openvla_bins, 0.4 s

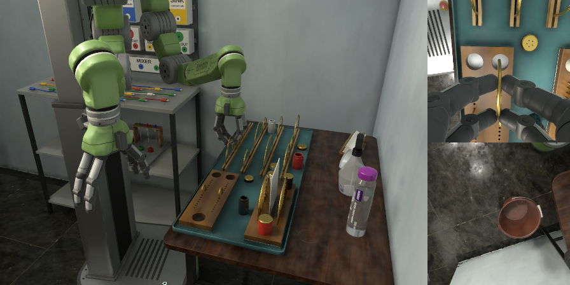R -207 91 766, 0 89 45, 61 -36 70, 126, tips 18 -74 147, 18 74 147, -18 74 147, -18 -74 147. L 53 -12 1187, 1 89 46, 95 14 -29, 0, tips 18 8 146, 18 -8 147, -18 -8 146, -18 8 146. Base. Camera 698, -1 -89 -45

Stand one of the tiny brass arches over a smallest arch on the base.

128 128 128 128 128 128 255 128 128 128 128 128 128 128 128 128 128 128 128 102 178 84 128 128 128 0 128 128 128 128 128 128 128 128 128 128 128 128 128 128 128
